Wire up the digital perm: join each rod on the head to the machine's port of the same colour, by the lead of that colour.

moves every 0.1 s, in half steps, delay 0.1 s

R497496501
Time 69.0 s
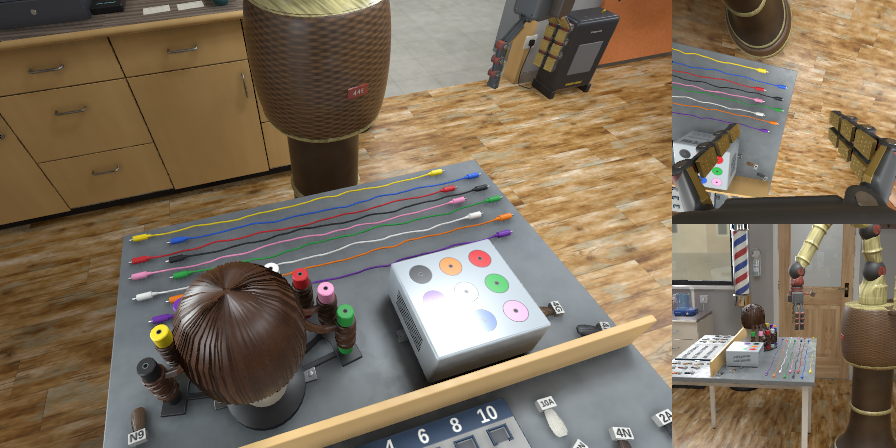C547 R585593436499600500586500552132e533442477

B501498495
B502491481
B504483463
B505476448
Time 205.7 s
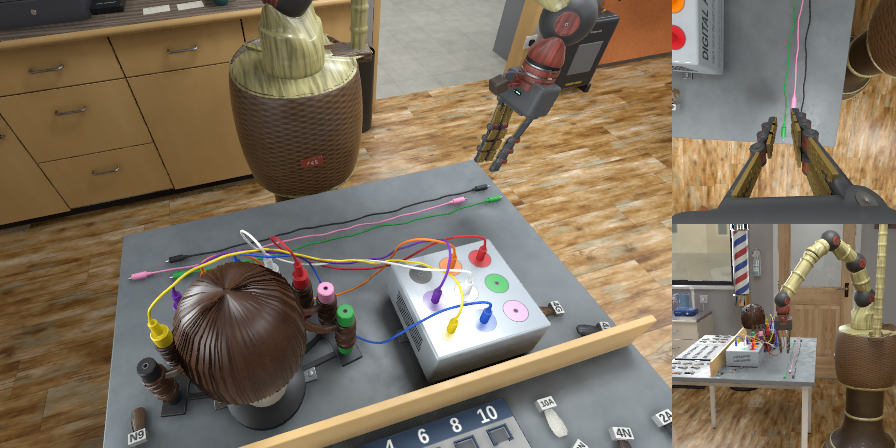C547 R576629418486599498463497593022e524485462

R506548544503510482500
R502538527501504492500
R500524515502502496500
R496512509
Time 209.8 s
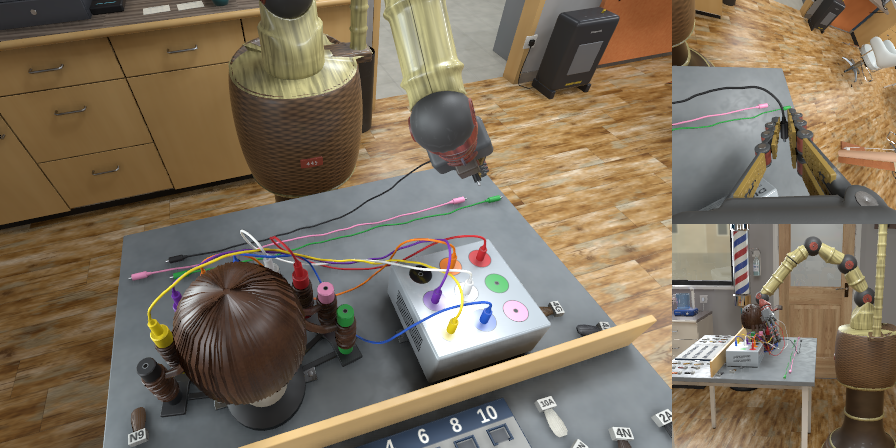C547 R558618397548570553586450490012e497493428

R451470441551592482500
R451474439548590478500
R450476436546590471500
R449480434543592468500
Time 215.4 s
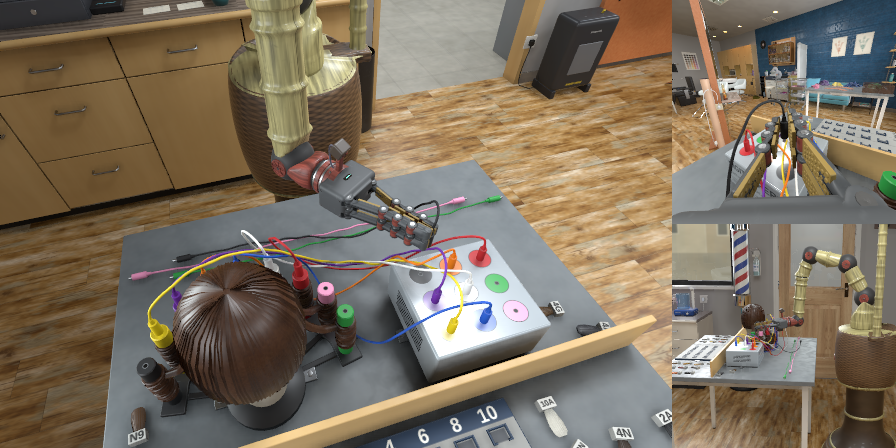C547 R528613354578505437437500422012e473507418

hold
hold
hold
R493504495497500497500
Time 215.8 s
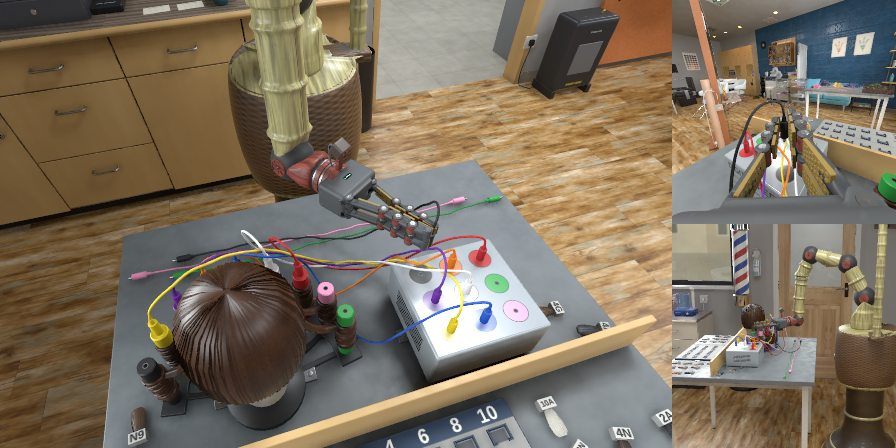C547 R528613353578505437437500422012e472506418

R486512488495500496500
R479520478493500495500
R476522475493500495500
R480528481495500496500
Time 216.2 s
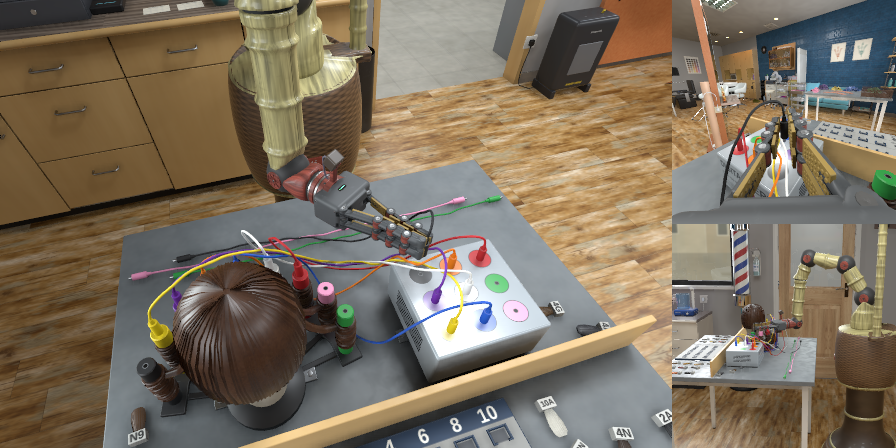C547 R526616350578500438438499422012e471511415

R489534491
R494538498498502499500
R497538501
R499536502
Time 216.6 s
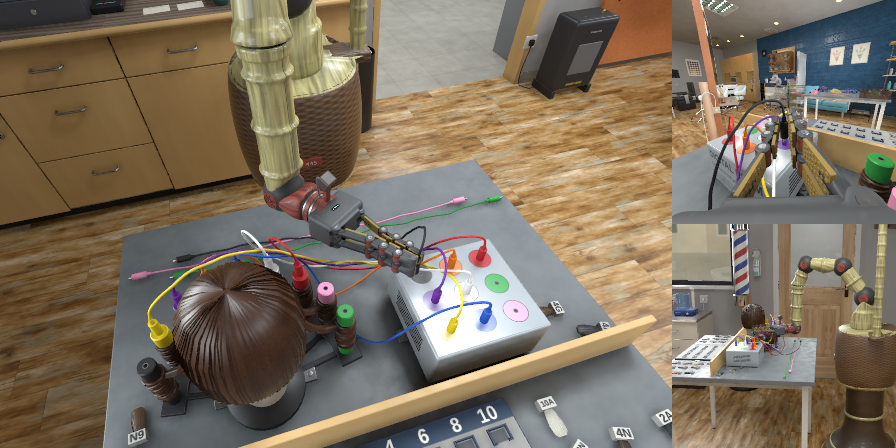C547 R523624348578498437437498422012e469521410

R501530503
R505520509
R507510514
R510500517
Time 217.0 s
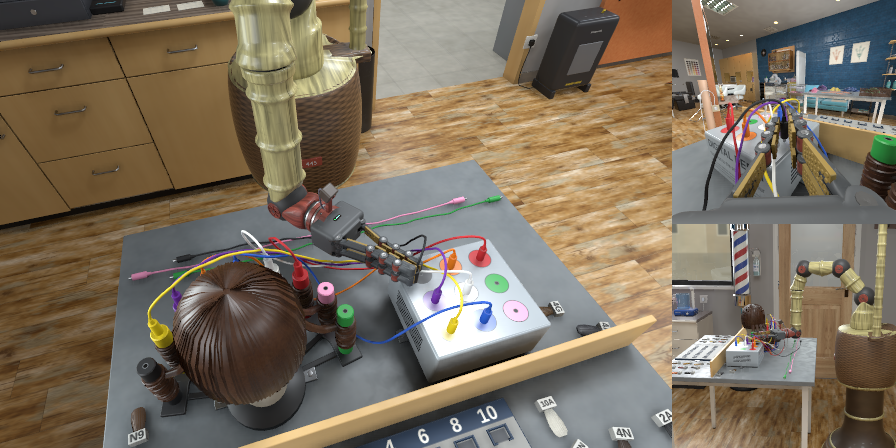C547 R524630348578498437437498422012e469527407

R512498518
R514496519
R514498519
R511496515
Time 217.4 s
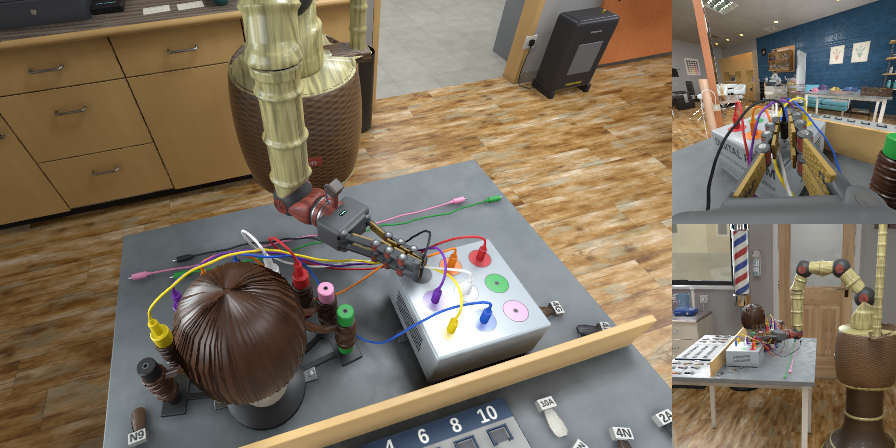C547 R527630352578498437437498422012e472527408

R506496511
R503496508
Re501506487
hold
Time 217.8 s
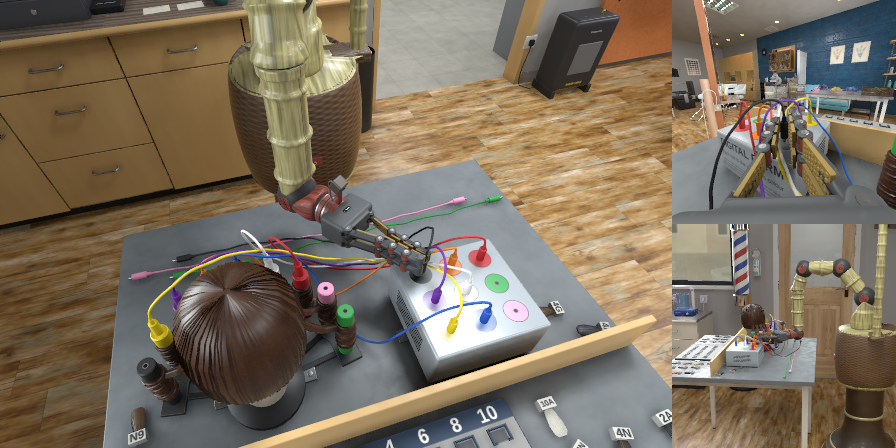C547 R528630354578498437437498422012e473527408

hold
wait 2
R499500502
R499504502
R499508502
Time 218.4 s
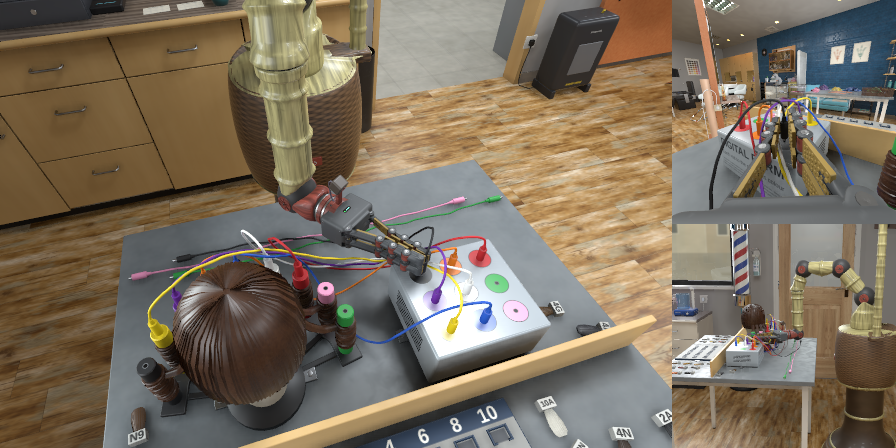C547 R528630354578498437437498422012e473527407

R499512502
R499514502
R500516500
R500518500502500501500
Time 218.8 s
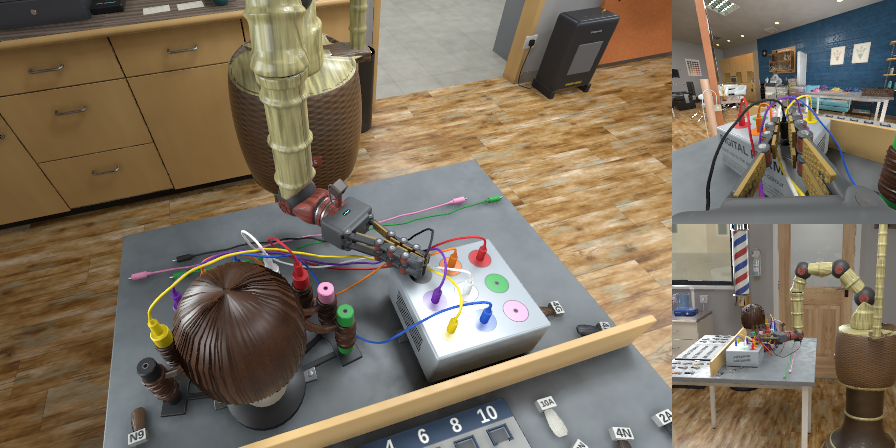C547 R528632354578497437437498422012e473530406

R500516500
hold
hold
hold
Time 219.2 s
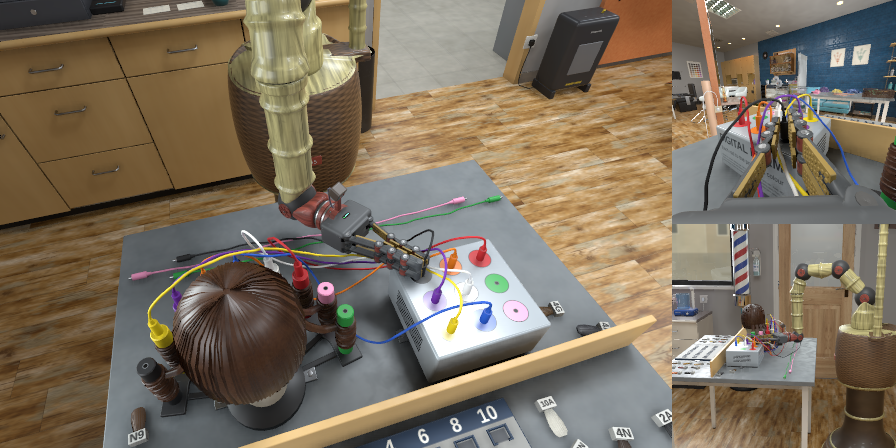C547 R528633354578495438437498422012e473532406

R499506502
R499498502
R499496502
R498494504
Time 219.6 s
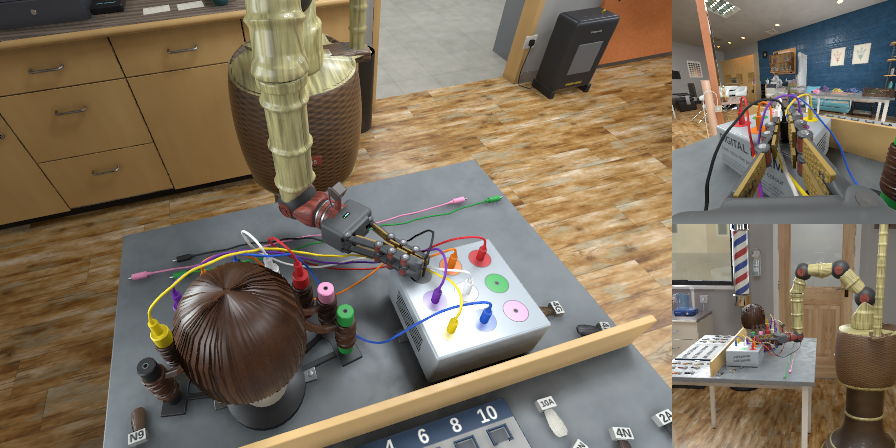C547 R528633354578496438437498422012e473531406

hold
hold
hold
R497494503500500500511
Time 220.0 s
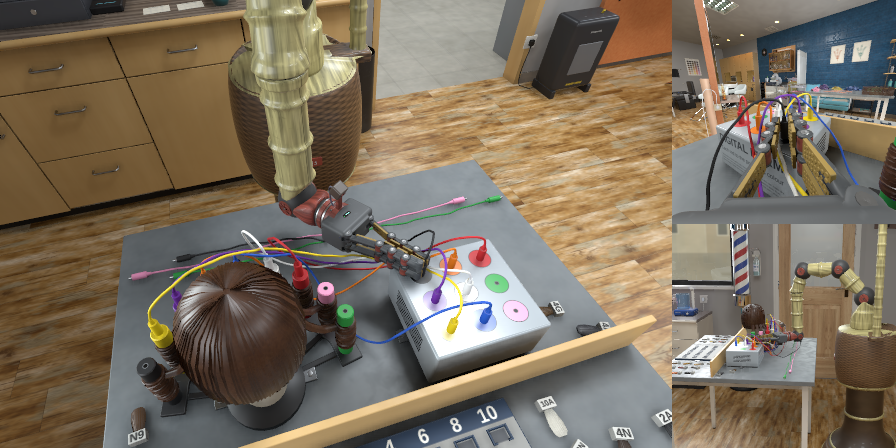C547 R528633354578498437437498422012e473530406

hold
hold
hold
hold
hold
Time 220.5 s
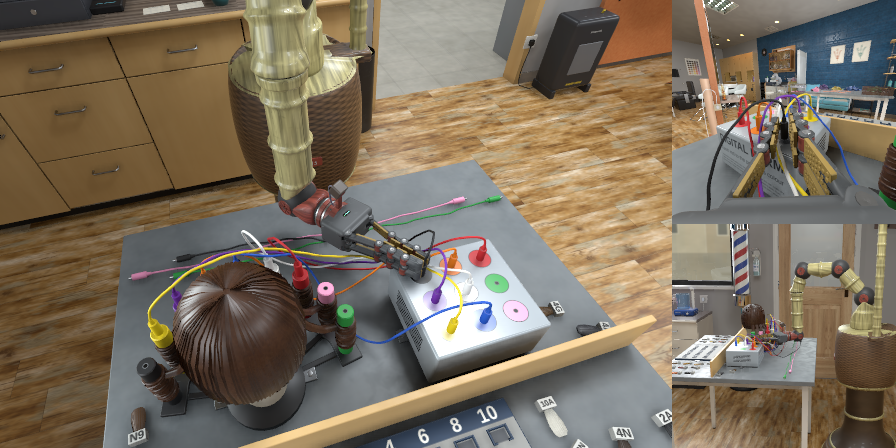C547 R528633354578498437437498422018e473530407

hold
hold
R499498502
R493496508
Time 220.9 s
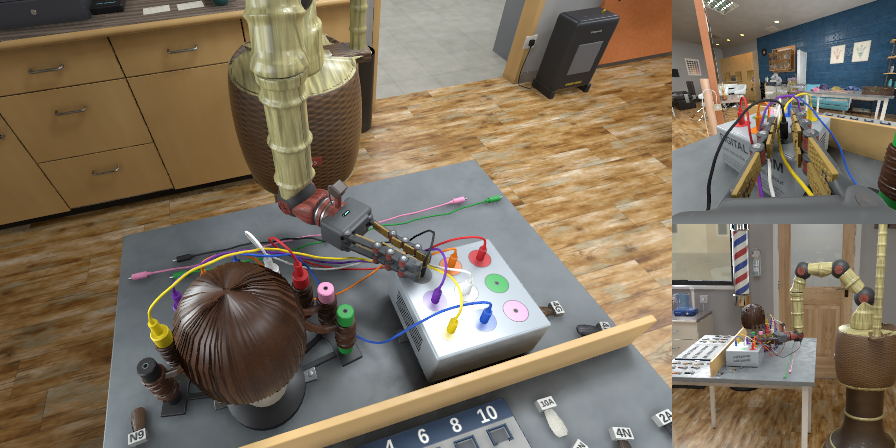C547 R528633354578498437437498422023e473530407

R484492513
R475474520
R469452522
R466416521500498500500
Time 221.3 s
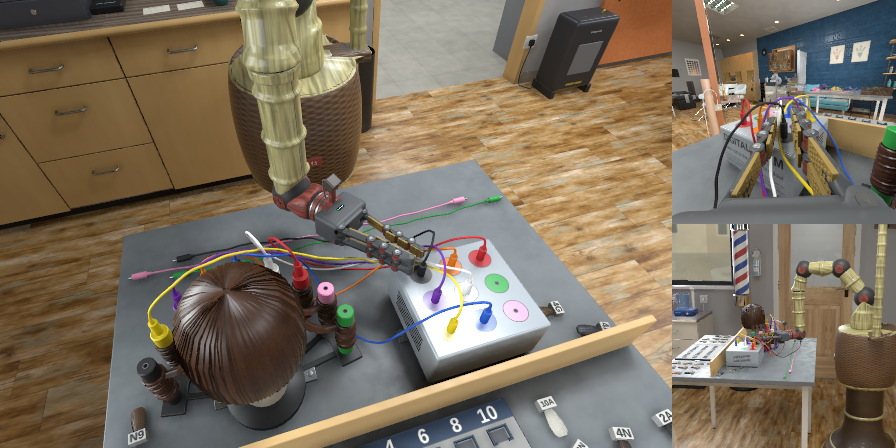C547 R524630356578498437437498422023e471528407

R463392517502494501500
R443388518506486502500
R418402521511476505500
R391428523518460509500
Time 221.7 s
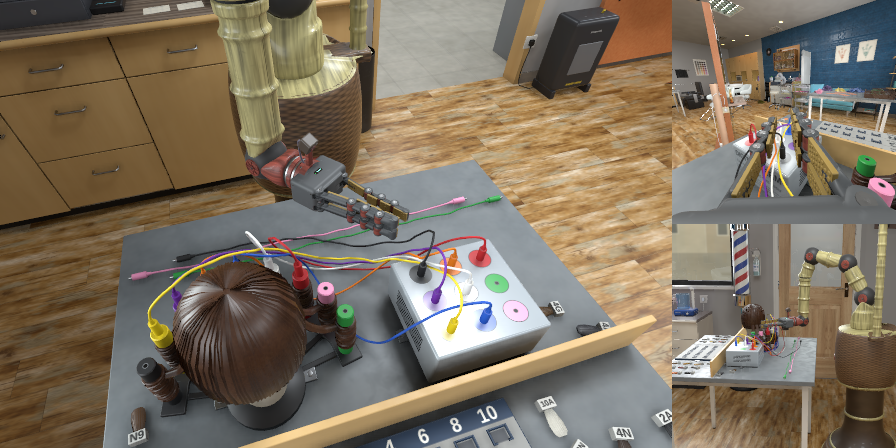C547 R515610360581501442442500419023e462508417

R375454525523448518500
R366478527526442530500
R363494528526438541500
R362506532524438557500
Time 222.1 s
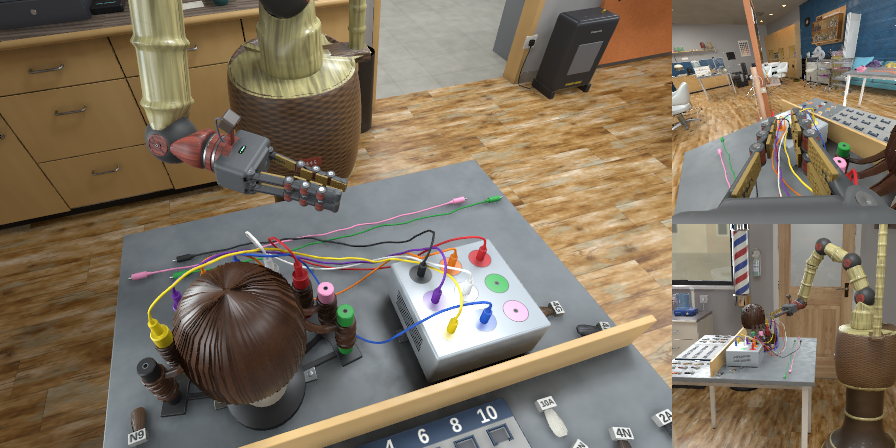C547 R489601366595521476474509404023e442494428

R361514534518440572500
R361520538508448585500
R361528538496454594500
R363536539486460593500
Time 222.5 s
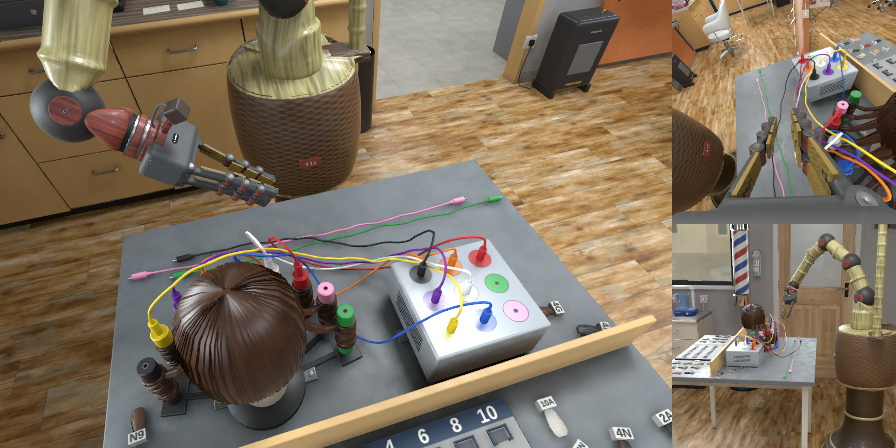C547 R460606373573567515506516401023e438487433

R367548541476466590500
R377564536469472580500
R394578532468476569500
R421586524472482551500
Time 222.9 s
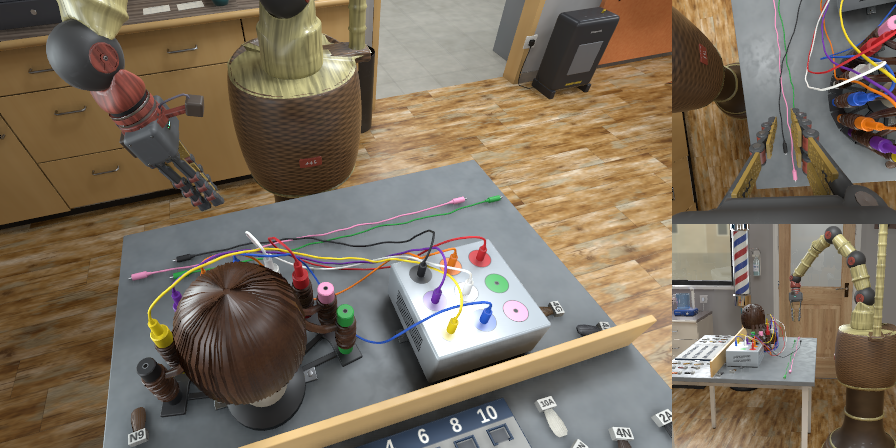C547 R434617382520597511521507402023e445477444

R448588516479488535500
R470578509488494519500
R487564505494496510500
R495546502
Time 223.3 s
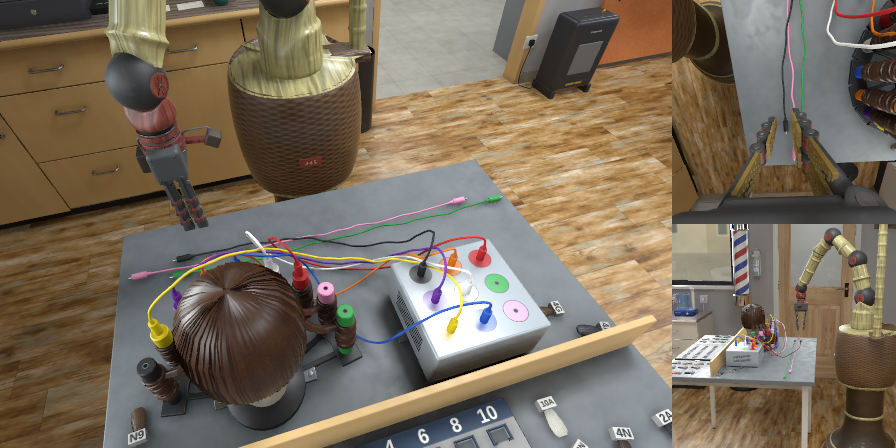C547 R424635385499600500527500404023e445480444

R498532504
R501516503
R501506503
hold
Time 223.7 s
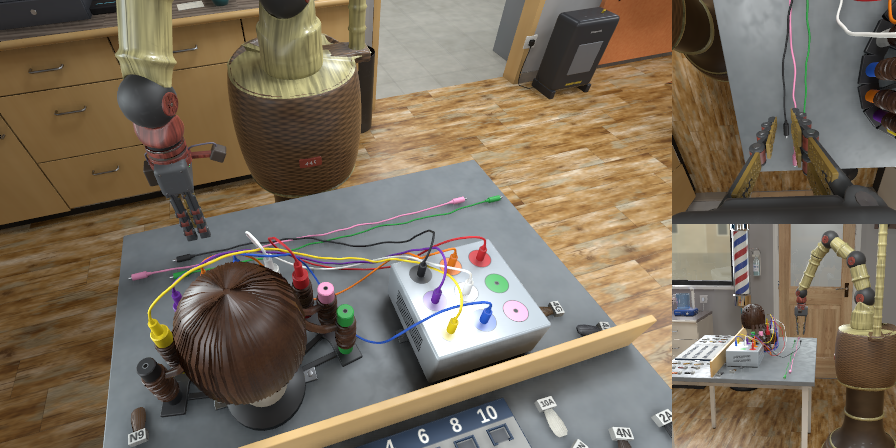C547 R423641385498600499528500404023e444484440

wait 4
R504496502
hold
hold
hold
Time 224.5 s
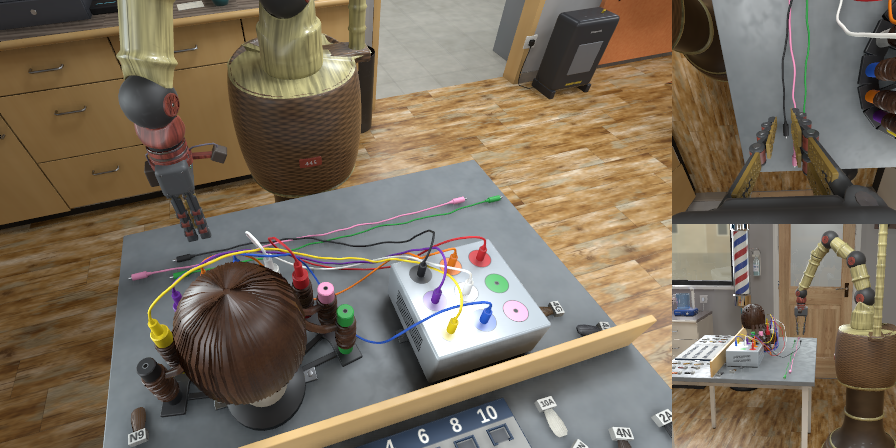C547 R423642385498600499528500404023e444484439

R492508499
R483520495
R471536490
R464542487
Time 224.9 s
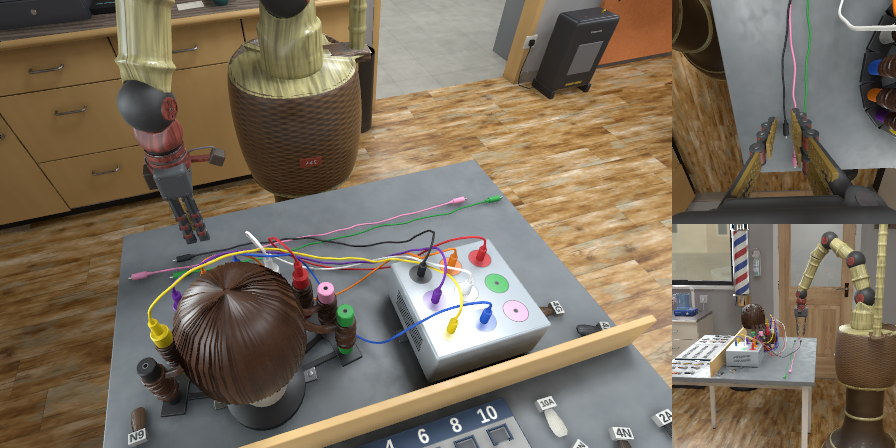C547 R422644384498600499528500404023e443486438

R470542490
R481536494
R492530499
R499526502
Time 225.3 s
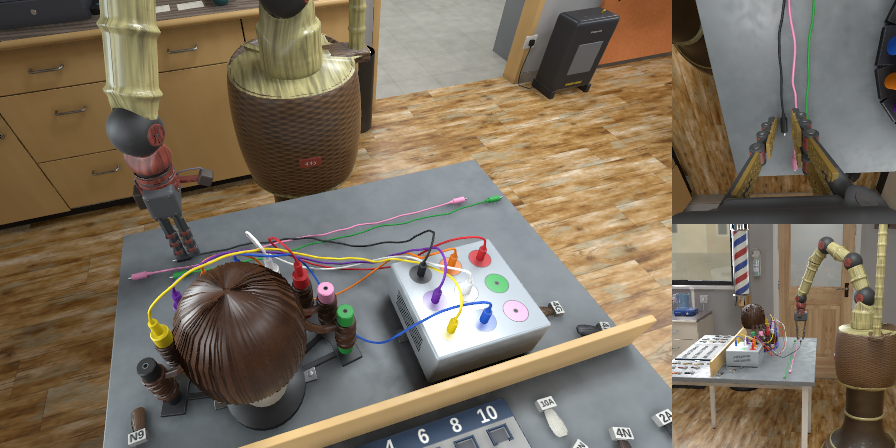C547 R415653381498600500528500404023e437493432

R501518503
R501512503500500500477
R500506500
R501504503
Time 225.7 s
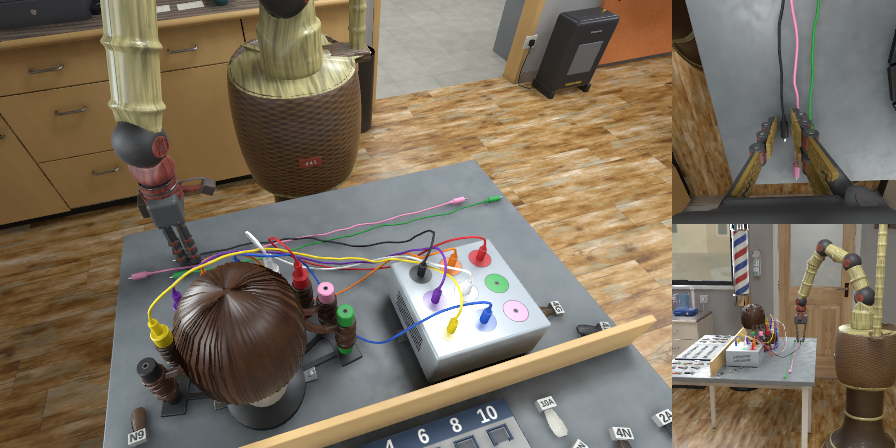C547 R415658381498600500528500404023e436496429

R501500503
hold
hold
hold
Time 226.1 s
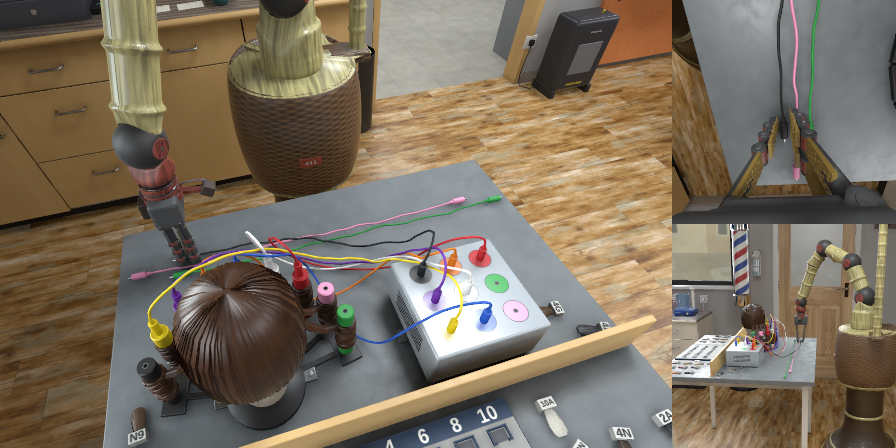C547 R415659381498600499528500404016e436497429

hold
hold
R501490503
R501476503500502500500
